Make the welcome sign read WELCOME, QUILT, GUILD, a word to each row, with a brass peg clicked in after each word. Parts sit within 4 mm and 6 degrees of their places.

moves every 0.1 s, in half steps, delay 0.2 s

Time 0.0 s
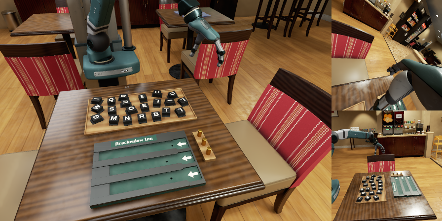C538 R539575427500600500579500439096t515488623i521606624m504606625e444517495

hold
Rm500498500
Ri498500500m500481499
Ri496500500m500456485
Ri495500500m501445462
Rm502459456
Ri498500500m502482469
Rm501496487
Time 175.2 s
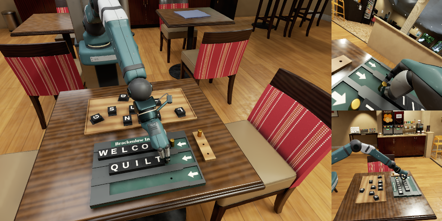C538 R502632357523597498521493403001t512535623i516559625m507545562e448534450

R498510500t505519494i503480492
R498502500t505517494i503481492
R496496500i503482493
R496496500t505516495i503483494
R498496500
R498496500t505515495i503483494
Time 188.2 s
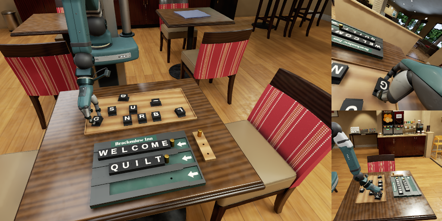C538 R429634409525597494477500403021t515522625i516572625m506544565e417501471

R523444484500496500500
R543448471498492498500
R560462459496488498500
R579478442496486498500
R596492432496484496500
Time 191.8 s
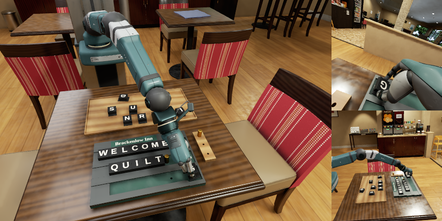C538 R521632345537593501507498400020t516523625i516572625m506544565e455557445

R506506500500502498500
R506506502496502496500
R506506502496500496500
hold
hold
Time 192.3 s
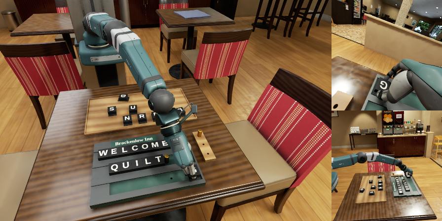C538 R523633345537593503507500400020t516523625i516572625m506544565e455559445

R500502500500500500500
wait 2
R494502498500498502500
R488500497500498504500
R486498497502498504500
R484496497
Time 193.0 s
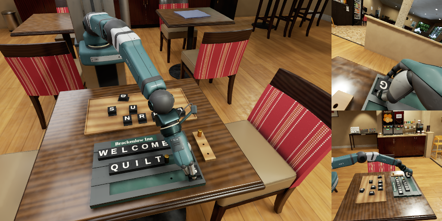C538 R522633345536593502508500400020t516523625i516572625m506544565e455559445

R472498494500500504500
R459498491500500506500
R457500490500500506500
R463500491500500504500
R470498494500500504500
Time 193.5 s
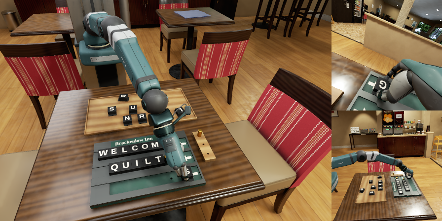C538 R514633343532595503508500400020t516523625i516572625m506544565e452556444

R478500494
R488500497
hold
hold
hold
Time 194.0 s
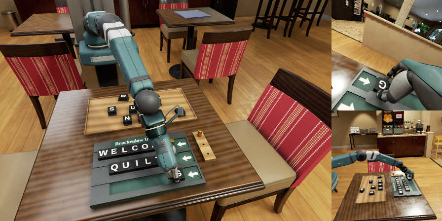C538 R510633342531595502508500400020t516523625i516572625m506544565e450554444

Rt500503499i500497499
R502498500t500501500i500500501
R502490500t500498500i500502500
R500480504t500496500i500504500
R493468513t500492500i500507500m500500502
R486466529i500505500m500499505
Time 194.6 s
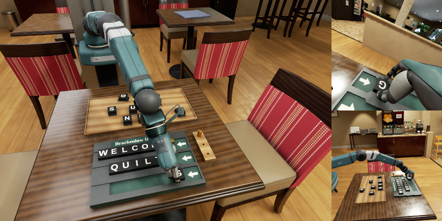C538 R510631342531595502508500400023t516520625i516574626m506544565e450552444

R476472548500498502500m500500506
R464486569t500499500m500500506
R452494592m500500504
R443498610m500500503
R435500627502498502500
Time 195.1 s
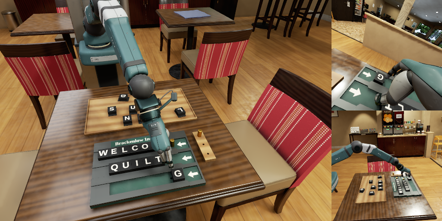C538 R501625360530595502509499400032t516514625i516579626m506543573e446531451

R433502635502496504500t499500500
R430502639
R430502641502498502500
R430502641502498502500
R430502637502498504500
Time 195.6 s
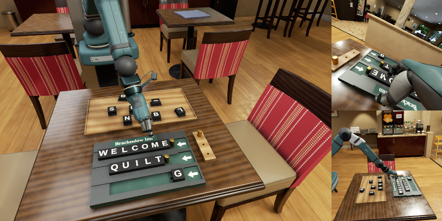C538 R485625391529596502510499401032t515514625i516579626m506543574e438508468

R435502627
R445502612502498502500
R454506591502498502500
R466510571502498502500
R478510548
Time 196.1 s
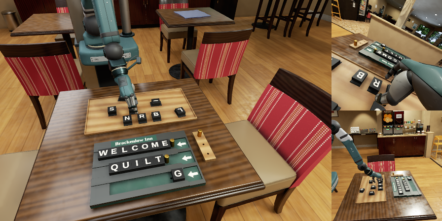C538 R468626423527596502512499401032t515514625i516579626m506543574e431497482

R486508529
R493506513
hold
hold
hold
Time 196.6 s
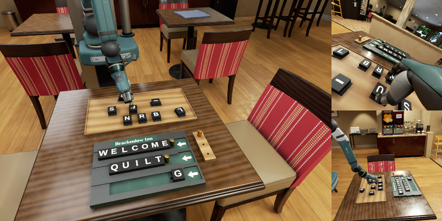C538 R465628429527596503512499401032t515514625i516579626m506543574e430496483

R500510500
R500520500t500501500i499499500
R500526500t501505499i500495499m500500499
R500524500t500504500i500497500m499500500
R500520500t500504500i500496500m500500499
R500514500t500503500i500496500m500500501
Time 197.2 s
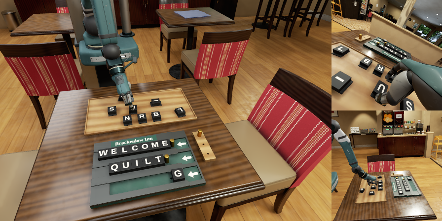C538 R465632429527596503512500401027t515518624i515575625m506543574e432498479

R498508500t500504500i500495500
R498504500t500504500i500495500
Rt500504500i500496500
Rt500501500i500498500
Rt500505499i501494499m500500497
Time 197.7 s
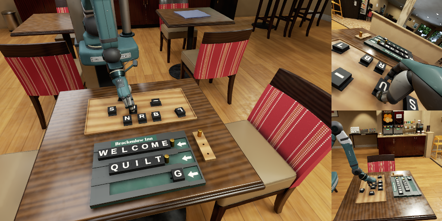C538 R465634429527596503512500401021t516521624i515571626m506543574e433500477

hold
Rt500507499i501493499m500500497
Ri500493499m500500497
R500500500500498502500m500500497
R502502498500494504500m500500497
R502502498499490508500
R504502500497480516500m500500497
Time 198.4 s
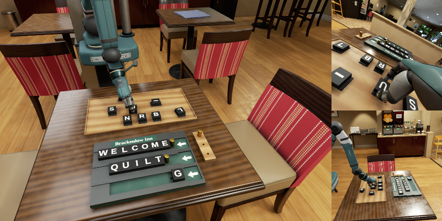C538 R465634429525597503515500401020t516522624i515570626m506543568e433500477

R504502500496472522500
R504502500494468524500
R504502502492468521500m500501498
R504502502493472517500
R504502500495480512500
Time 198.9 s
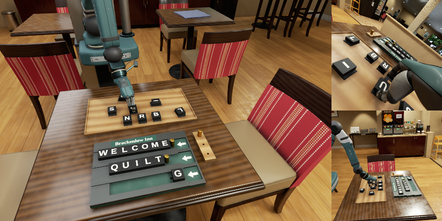C538 R465635429508600503536499407020t516522624i515570625m506544565e434499478

R502502500498490506500
R502502500500496502500
hold
hold
Rt499505499i501495499
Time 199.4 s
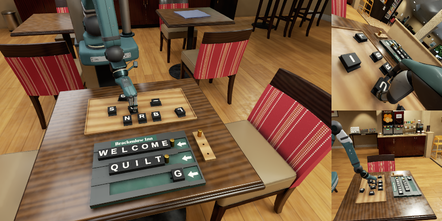C538 R466635429502600501545500411021t516521624i515570625m506544564e434499478

R498500500t500502500i500498500
Rt500499500i500501500
R500498502t500497500i500503500
R500490500502504498500t500495500i500505500
R498480500502510494500t500492500i500509500m500499504
R498472498503518488500t500495500i500506500m500499507
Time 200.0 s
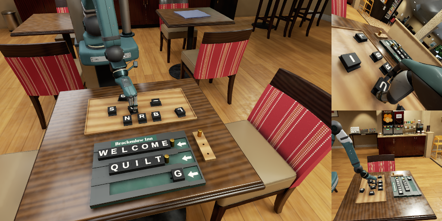C538 R465634429503600501544500410025t515519624i515573626m506544564e434499479

R496470500505522486500t500498500m500499507
R498476500505518488500m500500505
R498486500505514490500m500500503
hold
Rm500500501
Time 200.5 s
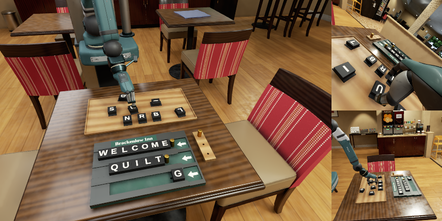C538 R465628429513599504530500404032t515514625i515579626m506543573e430495484

R498500500500500500500
Rm500500501
R500502500
R500510500500502498500
R498520500t500501500i501499500
R498526500500502498500t500505499i501495499m500500499
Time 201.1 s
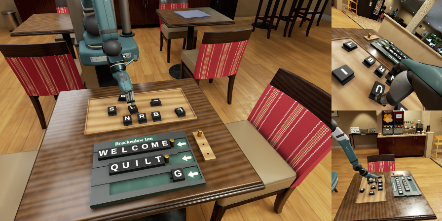C538 R465628429514599504528500404032t515514625i515579626m506543574e431496484

R498526500500502498500t500504500i500497500m500501500
R498520502t500504500i500496500m500500499
R500514500t500503500i500496500m500500501
R500510500t500504500i500495500
Rt500504500i500495500
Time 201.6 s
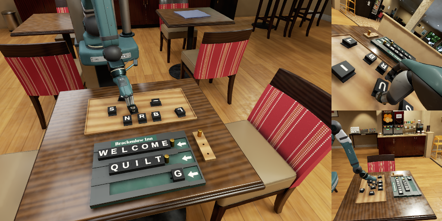C538 R465634429515599504526500404025t516519624i515574625m506543574e433499478

Rt500504500i500496500
Rt500502500i500498500m500500499
Rt500505499i500494499m500500497
hold
Rt500507499i501492499m500500497
Rm500500497
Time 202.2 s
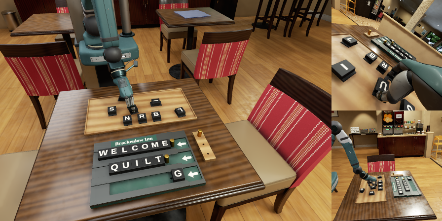C538 R465635429515599504527500404021t516521624i515571626m506543572e433499478

R500498500t500507499m500500497
R505486492m500500497
R511472483500502498500
R521456468m500500497
R530446452498502496500
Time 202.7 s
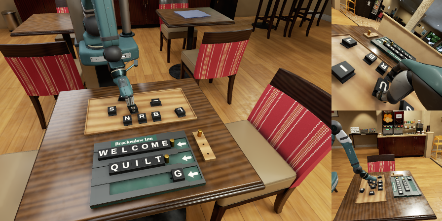C538 R466632427516599504526500403021t515521624i516571626m506543568e433498480

R544450433497504494500
R555462418497504492500m500501498
R567480399497506492500
R576494386497506490500
R580500380497506490500
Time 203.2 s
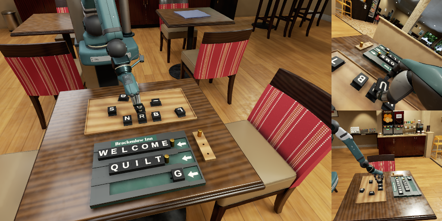C538 R478621409521598501523496403021t515521624i516571626m506544565e434499479

R582500376497506488500
R583500374495508488500
R581502374495508488500
R580502376495508488500
R578502380495508488500
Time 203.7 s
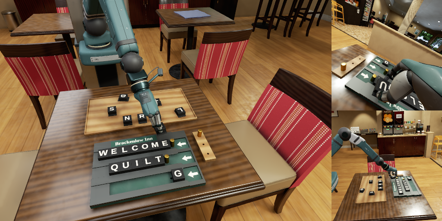C538 R500621377530595498516493402021t515521624i516570626m506544564e444515463

R569502393495506490500
R560506407497506490500
R549514422497506492500
R537524439497504494500
R526526458496502496500
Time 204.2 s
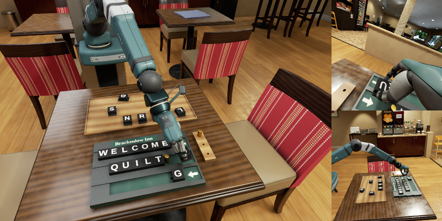C538 R518622351538592495510490401021t515521624i516570626m506544564e452538450

R514522475
R505514488498502498500
hold
hold
hold
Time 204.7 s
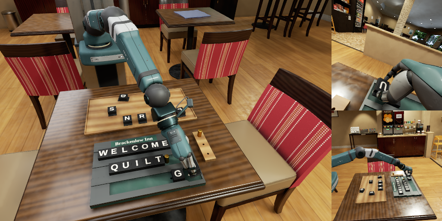C538 R522627345540591493509489401021t515521624i516570626m506544564e454549447

R500508500500504496500
R498518500501506492500
R498522500500506494500
R498516500
R500510502
R500506504500500500500
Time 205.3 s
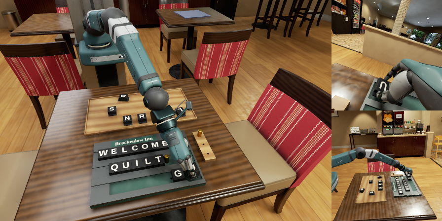C538 R521630345543590492505489401021t515521624i516570626m506544564e454551446

R500502504502500500500
R500500502506500502500
R500502500510500505500
R502504496513500507500
R504506494513500507500
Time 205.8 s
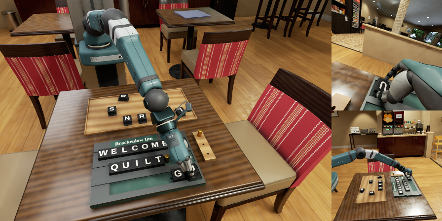C538 R521631345542590495505492400021t515521624i516570626m506544564e454552446

R506508497510500505500
R508508499
R506506500498500498500
R498506500
R490502497498500500500
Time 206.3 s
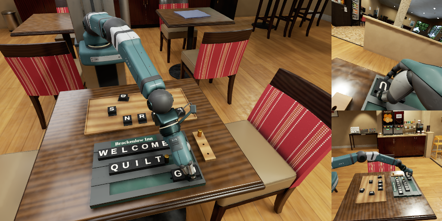C538 R523633345539592501505499400021t515521624i516570626m506544564e455559445

R486500497500500502500
R482498497
R472496494500500504500
R461498491500500506500
R457500490500500506500
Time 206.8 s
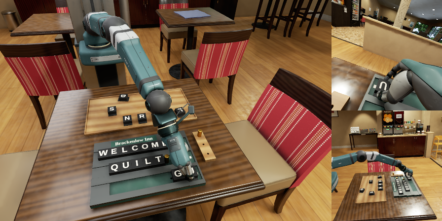C538 R520633344538592500505498400021t516521624i516570626m506544564e454556445

R461500491500500506500
R470498494
R480500494
R490500497502500502500
hold
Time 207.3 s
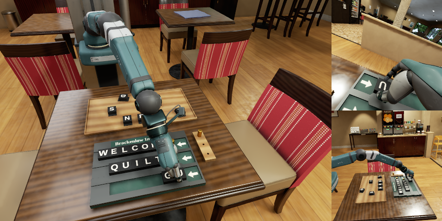C538 R510633342534594500505498400021t515521624i516570626m506544564e450553444

hold
hold
Rt501505500i500495499
R502498500t500502500i500498500
R502490502t500499500i500501500
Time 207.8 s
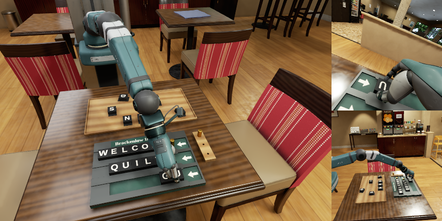C538 R510633342533594501505499400021t515521624i516570626m506544564e450553444

R500480504498498500500t500497500i500503500
R499470516496494504500t500495500i500505500
R495466532495488508500t500494500i500509500m500499504
R491472557493480513500i500506500m500499507
R487484579489474517500m500499507
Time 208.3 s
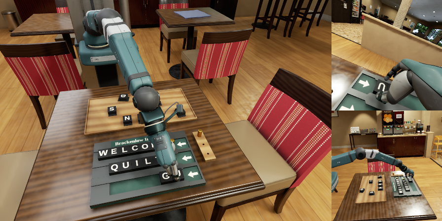C538 R510628344532595500508497400027t515517625i515575626m506544564e450545446

R485494607484464523500m500500505
R481498631480454528500m500500503
R479500651477448532500m500500502
R477500661475444534500
R476502667473440536500
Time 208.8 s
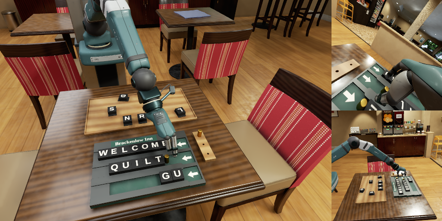C538 R504625373512599491544487411032t515514625i515579626m506543573e448520460

R476502669471438536500
R476504669471438536500
R474504666471438536500
R475504654471440532500
R479506637474446526500
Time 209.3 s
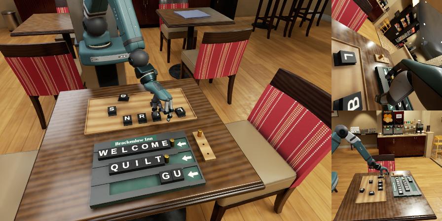C538 R497626411494594468584487447032t515514625i515579626m506543574e445503479

R483510613478454520500
R487512589483464517500
R491512561487474511500
R495512536493484507500
R499508518498492504500
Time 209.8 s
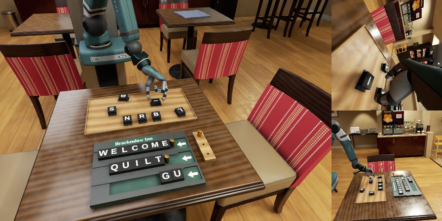C538 R491627440494583445599498487032t515514625i515579626m506543574e444498489

hold
hold
hold
hold
hold
R502510500
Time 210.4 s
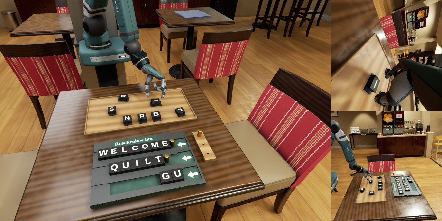C538 R491628443495582443600500492032t515514625i515579626m506543574e445498489

R502520500498500500500t500502500i500498500
R500526500498498500500t500501500i500499500
R500526502
R500520502t500505499i500495499
R500514500t500505500i500494500
R500508500t500511500i500494500
